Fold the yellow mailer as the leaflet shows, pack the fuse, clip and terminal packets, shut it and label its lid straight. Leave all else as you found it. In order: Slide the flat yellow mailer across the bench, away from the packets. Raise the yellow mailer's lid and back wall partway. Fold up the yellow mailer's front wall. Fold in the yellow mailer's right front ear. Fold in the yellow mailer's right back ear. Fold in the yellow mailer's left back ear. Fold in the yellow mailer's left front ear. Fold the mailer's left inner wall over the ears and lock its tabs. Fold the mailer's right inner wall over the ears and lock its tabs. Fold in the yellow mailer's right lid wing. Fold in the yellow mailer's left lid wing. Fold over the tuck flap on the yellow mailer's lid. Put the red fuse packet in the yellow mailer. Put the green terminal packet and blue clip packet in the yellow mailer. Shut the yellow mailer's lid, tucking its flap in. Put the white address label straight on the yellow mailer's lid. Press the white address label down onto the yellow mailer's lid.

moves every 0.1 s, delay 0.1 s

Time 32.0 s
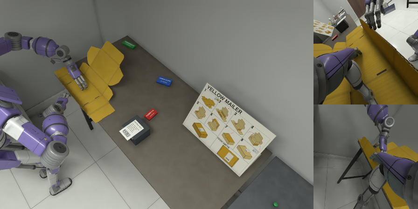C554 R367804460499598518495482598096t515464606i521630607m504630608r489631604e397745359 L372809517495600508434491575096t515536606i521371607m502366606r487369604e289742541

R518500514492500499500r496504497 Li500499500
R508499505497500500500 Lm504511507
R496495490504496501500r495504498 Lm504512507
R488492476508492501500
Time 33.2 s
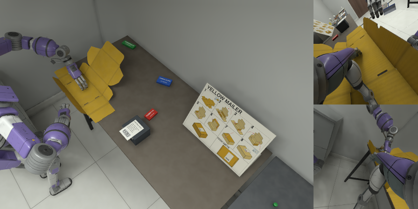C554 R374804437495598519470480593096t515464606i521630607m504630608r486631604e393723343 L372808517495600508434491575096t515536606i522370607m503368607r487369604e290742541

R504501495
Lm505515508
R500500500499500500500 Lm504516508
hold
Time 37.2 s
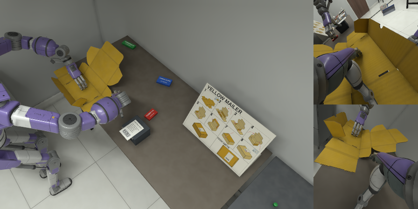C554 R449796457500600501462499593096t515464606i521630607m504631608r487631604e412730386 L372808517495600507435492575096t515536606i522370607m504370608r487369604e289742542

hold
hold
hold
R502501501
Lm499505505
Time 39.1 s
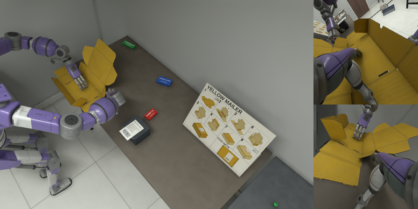C554 R437802466497600508459492591096t515464606i520630608m504631608r487631604e411735387 L371808517495600507435491575096t515536606i522370607m504370608r487369604e289742541

R470486507500505501500
R471491513500508501500
R472496518500510500500i501502499
R471502520500511500500e502492502 Lm499504505
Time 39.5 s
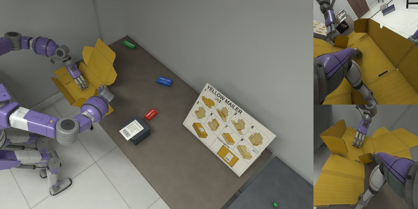C554 R424797469498600508467492594096t515464606i521628608m504631608r487631604e410731379 L371808517495600507435491575096t515536606i522370607m504370608r487369604e289742541

R469507517499508500500
R468513513498505500500i501502499
R473517512498504500500i500500499
R479518514499504500500i500499500
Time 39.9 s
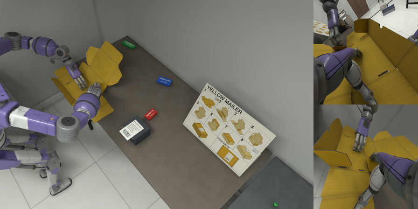C554 R411800476499600506478494597096t515464606i522631607m504630609r487631604e411729380 L371808517495600507435491575096t515536606i522370607m504369608r487369604e289742541

R489519516499503500500r501500500
R495517515499503500500
R496498501500501500500
R492477484500499501500
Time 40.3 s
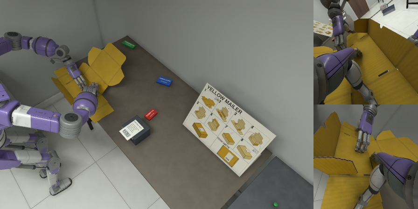C554 R406807481499600505482495598096t515464606i521630607m504631608r488631604e411732387 L371808517495600507435492575096t515536606i522370607m504369608r487369604e289742541

R489465474e498480468
R485466473500502500500e496480468 Lm498505504
R482469474500506500500
R481474477499508501500
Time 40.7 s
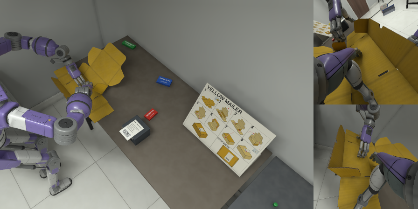C554 R402795473500600506483494598096t515464606i521630607m504631608r488631604e410725376 L371808517495600507435492575096t515536606i522370607m504370608r487369604e289742541

R487483486499506501500
R494492494500503500500
R499498499500501500500
Lm499504504
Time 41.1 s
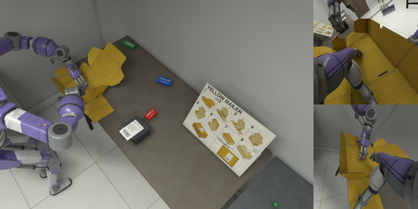C554 R396787466500600506491494599096t515464606i521630607m504631608r488631604e408723367 L371808517495600507435491575096t515536606i522370607m504370608r487369604e289742541

hold
hold
R491498505498507501500t500505505i500495505m500494505r500495505 L498494501504499505500
R481495511497515501500t500512510i500489510m500488510r500489509 L498479503
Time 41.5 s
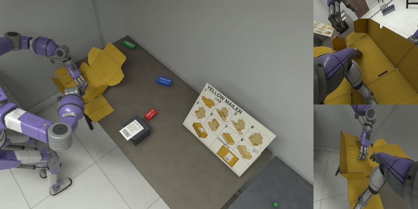C554 R396786466500600505493495600096t515464606i521629607m504630609r488631605e408722367 L371808517495600507435491575096t515536606i522370607m503370608r487369604e289742541

R476493514497518500500m500487510r500488510 L495470510502497503500m501502502
R476492514497518500500t500510507i500488509m500489508r500489508 L488471518499495500500m501497498
R476492514497518500500t500506503i500494504r500495504e508506534 L481477527497494498500m501497497
R475494515497519500500t500504502i500495503r500496502e507507541 L476482535497493497500m501497497e465487507
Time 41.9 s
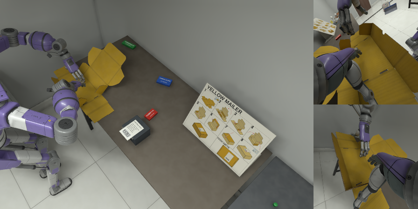C554 R386783471500600500518500598096t515476617i521617618m504616620r488617616e411725376 L368797522493599508431490572096t515536606i522370607m503372611r487369604e286737544

R475503516499519500500t500500501i500497501m500498500e504514544 L476488535496493496500e467490505
R473513517500519500500t500508503i499489504m500494501 L479491533496493496500
R474520516501519500500t500497498i499500500m499500500 L481494531497494497500
R475522517502518499500t500502500i500502499m500501500 L483494533498494498500
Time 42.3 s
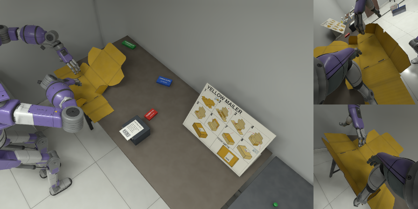C554 R375786478500600499544501590096t515482620i521609621m504612621r488615617e412731394 L359792536498600502424497565096t515536606i522370607m504370608r487369604e272733546

R478532516503515499500t500512503i500496501m500498501 L484496533499494499500
R484542515503511498500t500499499i500502499m500501499e483533528 L486497533499494499500
R492544510502506498500t500502500i500499500m500499500e486526514 L487498534500494499500
R499540505t500492497i500505498m500503499e490518503 L487498535500493500500
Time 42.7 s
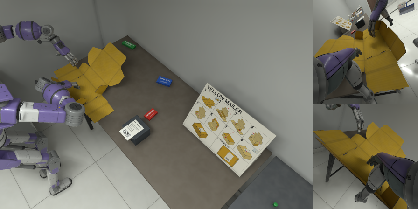C554 R367800485502600503561497579096t515485620i521610621m504612621r488615617e407745410 L352790550500600500419500558096t515536606i522370607m504370608r487369604e265732546

R500529500500500500500 L489499532500494500500
R498520498 L490499529500495500500
R498514497t499500500i500502499m501501500 L493500520500497501500
Rt500509503i500497501m501497502 L497500511500498501500
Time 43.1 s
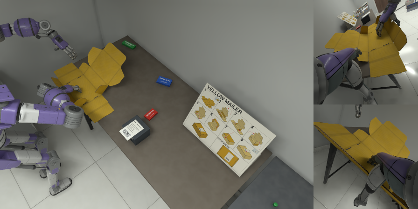C554 R367809485504600505562494578096t515480618i521613619m503616619r488615617e403751411 L348789562501600500415501552096t515536606i522370607m504370608r487369604e264731546

R500511498t500519505i500491503m501493503
Rt501529506i500484505m501489504
Rt501528504i500483505m501488505 L501501501
Rr500496503
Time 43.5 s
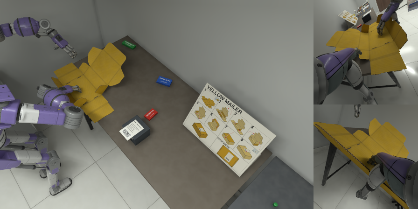C554 R367809486506600507562491578096t515502624i521611620m503615618r488615617e403752410 L347789564500600500414500550096t515536606i522370607m504370608r487369604e264731546

Rt500509500i500486504m501491504
R499511496t500499500i500489503
Rt499490500i500492503m501494503r499497501 L502503502
Rt499484499i500495502m501496503r499504498 L511516509500501500500
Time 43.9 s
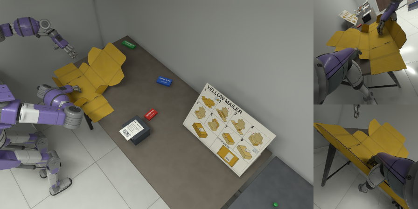C554 R367809486506599508562490578082t516514625i521609621m503613619r488611620e403752410 L347789565500600500414500550096t515536606i522370607m504370608r487369604e264731546

Rt500473497i501499503m502495506r500499501 L521532516
Rt500474494i501504499m502499503r500504498 L526539520500502500500
Rt500481494m502498503 L518526514
Ri501503498m502498503
